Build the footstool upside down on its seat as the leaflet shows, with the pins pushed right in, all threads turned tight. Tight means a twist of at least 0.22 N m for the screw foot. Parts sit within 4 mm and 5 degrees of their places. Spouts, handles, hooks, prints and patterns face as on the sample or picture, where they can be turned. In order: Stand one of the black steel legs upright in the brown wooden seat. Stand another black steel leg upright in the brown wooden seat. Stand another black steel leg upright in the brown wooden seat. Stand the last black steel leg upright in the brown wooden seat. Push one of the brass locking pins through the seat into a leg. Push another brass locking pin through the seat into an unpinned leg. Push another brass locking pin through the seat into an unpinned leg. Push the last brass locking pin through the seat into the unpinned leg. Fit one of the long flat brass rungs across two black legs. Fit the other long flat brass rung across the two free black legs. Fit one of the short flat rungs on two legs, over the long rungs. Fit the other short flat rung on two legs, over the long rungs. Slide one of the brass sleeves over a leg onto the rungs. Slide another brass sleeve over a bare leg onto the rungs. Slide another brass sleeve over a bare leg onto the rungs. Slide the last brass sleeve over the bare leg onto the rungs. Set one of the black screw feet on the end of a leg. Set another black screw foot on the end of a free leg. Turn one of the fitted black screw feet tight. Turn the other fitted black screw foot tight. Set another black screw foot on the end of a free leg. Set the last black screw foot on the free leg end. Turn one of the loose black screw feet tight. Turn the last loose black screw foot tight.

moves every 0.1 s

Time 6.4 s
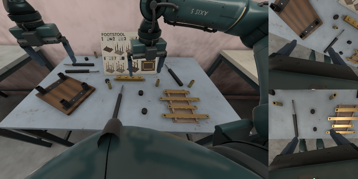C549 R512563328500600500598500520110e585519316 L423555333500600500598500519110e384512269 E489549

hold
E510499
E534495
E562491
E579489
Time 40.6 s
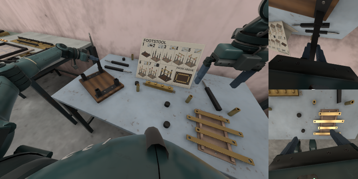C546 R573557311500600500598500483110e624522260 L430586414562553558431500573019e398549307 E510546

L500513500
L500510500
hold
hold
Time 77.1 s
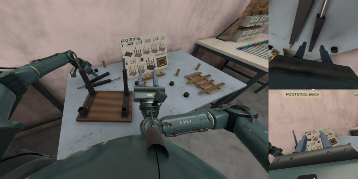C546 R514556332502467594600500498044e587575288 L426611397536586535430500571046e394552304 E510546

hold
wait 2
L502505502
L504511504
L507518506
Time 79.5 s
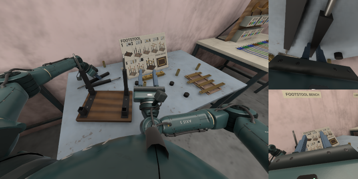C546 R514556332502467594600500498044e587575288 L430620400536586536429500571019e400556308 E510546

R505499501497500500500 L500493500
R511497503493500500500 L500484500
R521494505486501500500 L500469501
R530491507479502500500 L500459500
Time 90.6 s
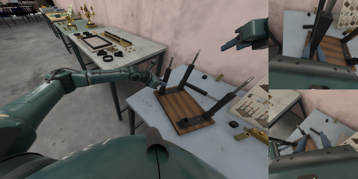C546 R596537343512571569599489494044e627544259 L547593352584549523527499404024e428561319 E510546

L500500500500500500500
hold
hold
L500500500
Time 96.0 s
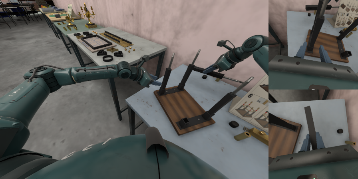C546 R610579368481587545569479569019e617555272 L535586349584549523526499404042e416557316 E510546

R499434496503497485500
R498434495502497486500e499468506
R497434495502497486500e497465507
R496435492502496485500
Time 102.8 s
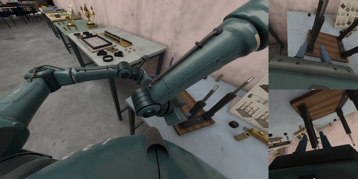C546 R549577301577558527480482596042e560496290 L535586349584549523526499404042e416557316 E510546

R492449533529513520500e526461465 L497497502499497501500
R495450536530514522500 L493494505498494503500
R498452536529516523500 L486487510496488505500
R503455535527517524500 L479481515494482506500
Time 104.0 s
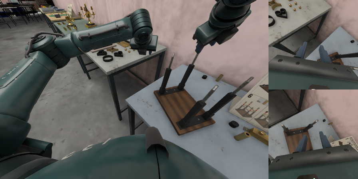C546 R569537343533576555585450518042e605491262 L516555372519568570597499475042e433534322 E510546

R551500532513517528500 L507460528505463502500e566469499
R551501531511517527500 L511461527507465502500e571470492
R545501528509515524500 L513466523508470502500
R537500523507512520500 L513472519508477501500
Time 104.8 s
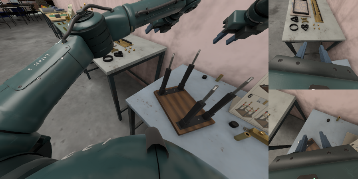C546 R598538361512577563598501480042e619506258 L522534387467558575592500540042e474519315 E510546

R500499500
hold
hold
hold
B500500498
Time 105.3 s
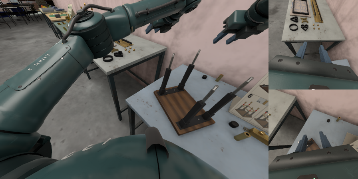C546 R598538361512576563598501481042e619506258 L523533387467557575592500540042e474519315 E510546

B500498491
B500496481
B500494470
B500493460
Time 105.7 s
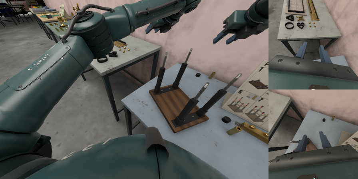C546 R598537361512576563598501481042e618506259 L523534387468557575592500540042e472519314 E510546

B500491451
B500489443
B500487435
B500487428
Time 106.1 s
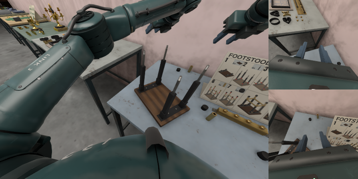C546 R598538361512576563598501481042e619506257 L523534387468557575592500540042e474519314 E510546

B499486423
B499485420
B499484417
B500484415
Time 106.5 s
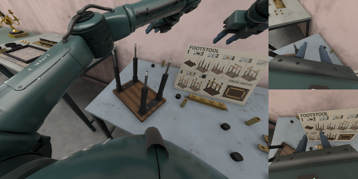C546 R598538361512576563598501481042e617506261 L523534387467557575592500540042e470519314 E510546

B500484415
B500484417
B499485420
B499486424
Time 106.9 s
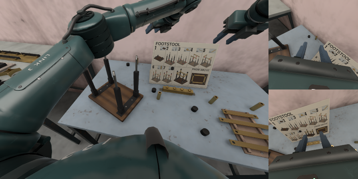C546 R598538361511576563598501481042e617506261 L523534387467557575592500540042e471519314 E510546

B499487429
B500488435
B500489442
B500490451
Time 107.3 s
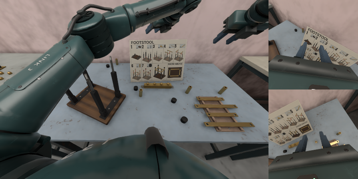C546 R598538361511576563598501481042e618506260 L523534387467557575592500540042e472519314 E510546

B500492460
B500494470
B500497480
B500499491
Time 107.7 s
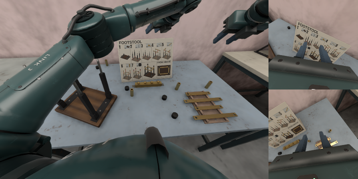C546 R598538361511576564598501481042e619506258 L523533387467557575592500540042e474519314 E510546

hold
hold
L500500500
hold
hold
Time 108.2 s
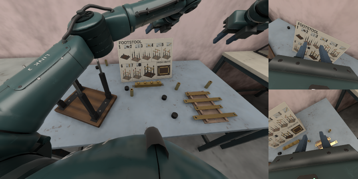C546 R598538361512576563598501481042e619506258 L523533387468557575592500540042e474519315 E510546

L501508499499500500495
L503518497498500499500
L506535494496499498500
L509548492494499497500
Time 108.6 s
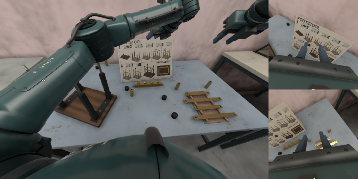C546 R598537361512576563598501481042e619506258 L524543385468561573591500541037e474523316 E510546

L511559490492499496500
L512564489492499496500e504529503
L512566489492499496500e505529501
L512566488492499496500
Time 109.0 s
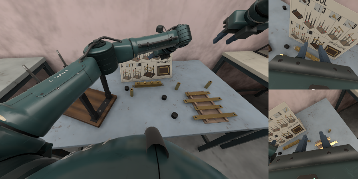C546 R598537361512576563598501481042e619506258 L529570381471571565591499542037e475535317 E510546

L511565488491499496500
L511564489491499496500
L511561489492499496500
L510555490493499497500
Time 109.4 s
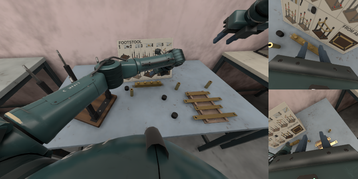C546 R598537361512576563598501481042e619506258 L534596376474579555590499543037e479549315 E510546

L507541493495500498500
L504525496497500499500
L502511498498500499500
L501503499
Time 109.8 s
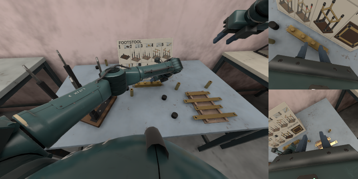C546 R598537361512576563598501481042e619506258 L535605375475582551590500544037e482555312 E510546

hold
hold
L499505503
L497510506
L495516509
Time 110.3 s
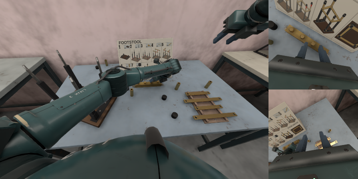C546 R598537361512576563598501481042e619506258 L535607376475582551590500544037e483555312 E510546

L495518511
L496516510
L497510507
L498505503501500499500
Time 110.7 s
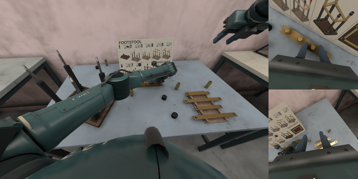C546 R598537361512576563598501481042e619506258 L533613380475582551590500544037e485558309 E510546

hold
hold
L501500500500500500463
hold
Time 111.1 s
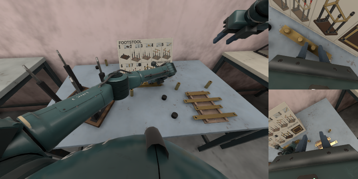C546 R598537361512576563598501481042e619506258 L533614380476582552590499544030e484558310 E510546

hold
hold
hold
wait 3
L500494500
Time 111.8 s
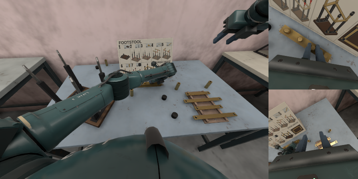C546 R598537361512576563598501481042e619506258 L533614380476582552590499544016e484558310 E510546

L500487500
L500481500e497488506
L499478500
L495468501500498501500
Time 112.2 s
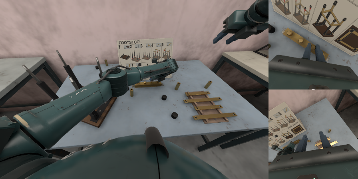C546 R598538361512576563598501481042e619506258 L533607380476582552590499544016e483554312 E510546

L490458500500497502500
L483448500502495503500
R499501500500500500495 L476443500503493505500
R495506501e500501500 L472441500504492506500e485470509
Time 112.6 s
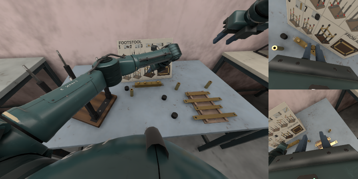C546 R598538361512576563598501481042e619506258 L526587380469580552587501549016e477546316 E510546

R489514503499499500500 L471441500504491506500e488467507
R479527506 L470442500504491506500
R469539509499498500500 L469443500504492505500
R463548510498497500500 L466446498503493504500
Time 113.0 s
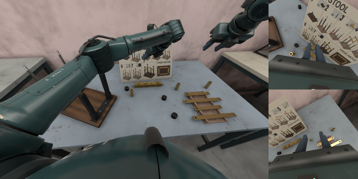C546 R590549363511577563598500482037e617508262 L514563380457573552580505560016e471534319 E510546

R460550511498497501500 L462449496503493502500e471471504
R459551510498497501500e482509529 L457454494502494500500e461463502
R459551510498497500500e479510530 L452460493501495498500e452458499
R459550511499497500500e477512531 L448468490500496495500e444457494
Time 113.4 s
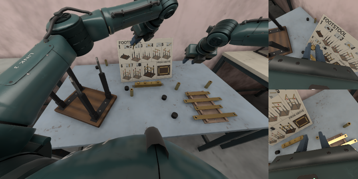C546 R575566367508579561599501486037e610511274 L499545378452571551575504566016e455518320 E510546

R459551511499497501500e476517532 L445476488499497493500e438460488
R459551510498497501500e474520532 L443484486497498491500e434465481
R459550510498497500500e471523531 L442490485496499489500e432471476
R461548510499497500500e470525528 L442496484496500487500e431487475
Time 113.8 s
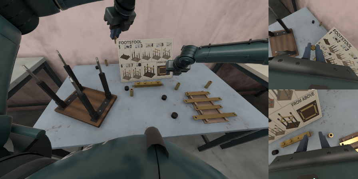C546 R556590372505581558600501490037e599519288 L473536372460578548573496568016e428504313 E510546

R465543509499497501500e472525523 L442498484496501487500e432502475
R474533507499498501500 L442498484495501487500
R484520504 L442497484495501487500
R492509502500499500500 L442499483495500487500
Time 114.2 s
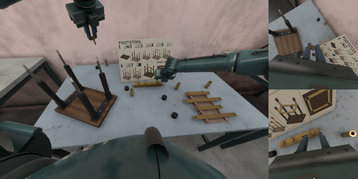C546 R545604375503582557600501493037e590528295 L449535366477587543573486567016e401508302 E510546

L442500483495500487500
L442503483495501486500
L443506483494501484500e461526463
L444511482494500482500e466527462
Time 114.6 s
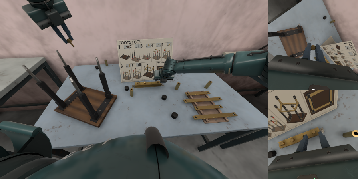C546 R544605376503582557600501494037e589528295 L425536359496593537570476568016e382518288 E510546

L447516483494500480500
L450523483493501477500
L453529483492501475500
L458536483491501475500
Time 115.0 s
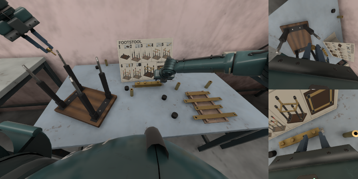C546 R544605376503582557600501494037e589528295 L407543352522593529562464570016e372531273 E510546

L463541483490501475500
L468545483489500476500
L472549483488500478500
L477552484488500480500
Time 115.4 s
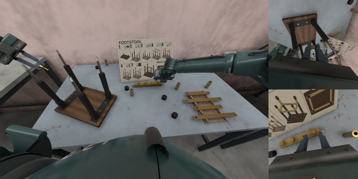C546 R544605376503582557600501494037e589528295 L390563345557581513546455576016e369538265 E510546

L480554484488499482500
L483555484487499484500
L487555484487500486500
L491554486487500488500
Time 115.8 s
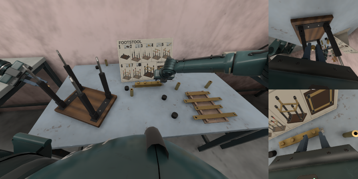C546 R544605376503582557600501494037e589528295 L383586338576565500535460585016e370540269 E510546

L493551487488500490500
L497543489491501493500
L501535491494501495500
L504526493
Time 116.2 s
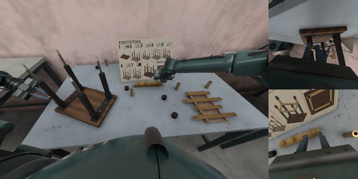C546 R544605376503582557600501494037e589528295 L382604333583555491531468589016e375546280 E510546

L506519496498500499500
L505509498
L502503500
hold
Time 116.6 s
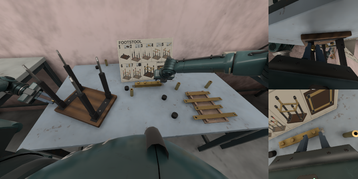C546 R544605376503582557600501494037e589528295 L383610332583554490531469590016e375548281 E510546

hold
R500505503
R501510507
R501516511
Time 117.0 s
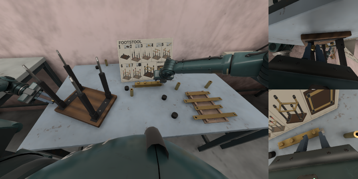C546 R544607377503582557600501494037e589530296 L383610332583554490531469590016e375548281 E510546

R502518513500500501500
R501516511
R501511508
R500505504
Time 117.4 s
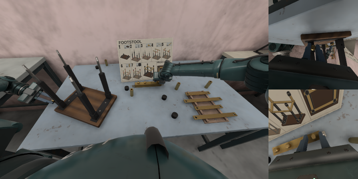C546 R545613381502582557600502494037e586535298 L383610332583554490531469590016e375548281 E510546

hold
hold
R500500500501500500463
hold
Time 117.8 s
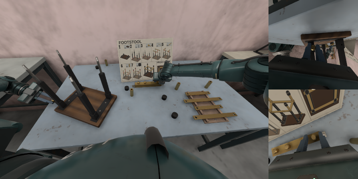C546 R545614382502582558600502494032e586536298 L383610332583554490531469590016e375548281 E510546

hold
hold
hold
hold
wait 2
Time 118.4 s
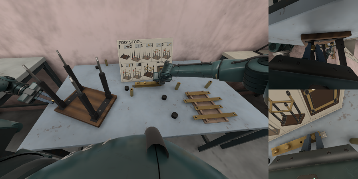C546 R545614382502581558600502494016e586536298 L383610332583554490531469590016e375548281 E510546

R500493501e500493499
R500486501e500488499
R499480500 Le499504499
R499479498500498499500
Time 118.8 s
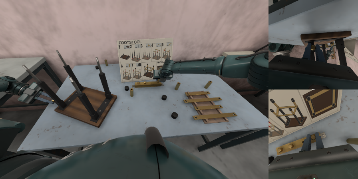C546 R545608382502581558600502494016e586532297 L383610332583554490531469590016e375548281 E510546

R493477493500489496500
R485477487500480492500
R477483480502471488500
R473490476503465486500e505482494
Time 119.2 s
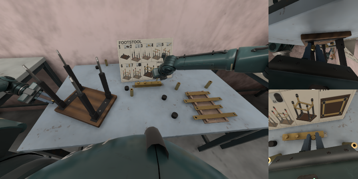C546 R538600376494580559596489525016e589526295 L383610332583554490531469590016e375549280 E510546

R472496474505463485500e503484495
R471498473506462484500e501486496
R471500473507463484500e499488497
R471500473508463484500e501495498
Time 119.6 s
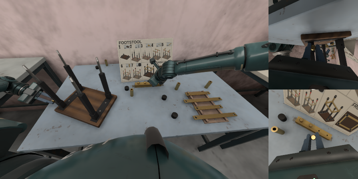C546 R528599366482578560570468564016e589520293 L383610332583554490531469590016e375549280 E510546

R470500473510463484500e502500499
R471501473511463485500
R471500473512464485500
R471500473513464485500
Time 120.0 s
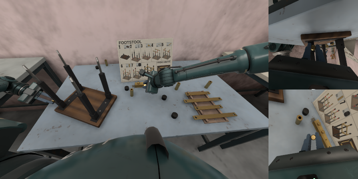C546 R514599353466574558514443581016e589519293 L383610332583554490531469590016e375549280 E510546

R470501472514464485500
R471501472515464486500
R471501472515465487500
R471501472516465488500e487494503
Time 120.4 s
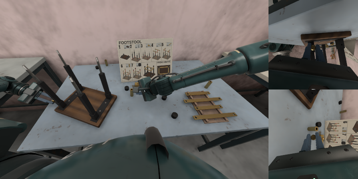C546 R502599342452570553463429560016e585516294 L383610332583554490531469590016e375549280 E510546

R470502472517464488500e485495504
R470503471517464488500
R471502471518465490500
R471502471519465491500
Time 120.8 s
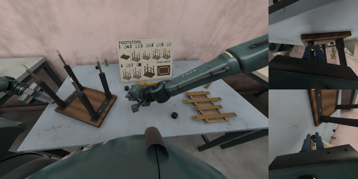C546 R489600330438566542432428513016e579515296 L383610332583554490531469590016e375549280 E510546

R471503470519465492500
R471503471520465493500
R471503470522465495500
R471503470523466497500
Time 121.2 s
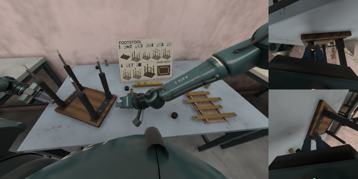C546 R477602317427562528433440457016e574517298 L383610332583554490531469590016e375549280 E510546

R470504470523467498500
R470506472523468499500
R471509475522471501500
R474512480519476502500
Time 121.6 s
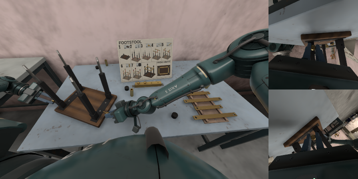C546 R465605306418556513461462416016e569525301 L383610332583554490531469590016e375549280 E510546

R480514488512485502500
R486513496506494501500
R493508499
hold
